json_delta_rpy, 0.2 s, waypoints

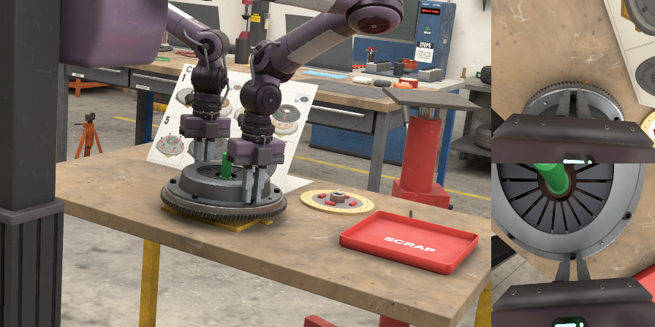R 352 -202 872, 0 -1 -100, 83 -55 0, 12. L 471 10 872, 0 0 -100, 83 -56 0, 12. Base. Camera -870 -909 1296, 83 50 -24, 53 -84 9

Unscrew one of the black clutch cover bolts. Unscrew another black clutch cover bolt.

{"right": {"position": {"x": 2.9, "y": -0.9, "z": 0.3}, "rotation": {"roll": 0.1, "pitch": 0.0, "yaw": 27.0}, "grip": 0.00}, "left": {"position": {"x": -2.1, "y": -0.7, "z": 0.3}, "rotation": {"roll": -0.1, "pitch": -0.4, "yaw": 27.5}, "grip": 0.00}, "base": {"forward": 0.1, "left": 0.0, "turn_left": 0.0}}
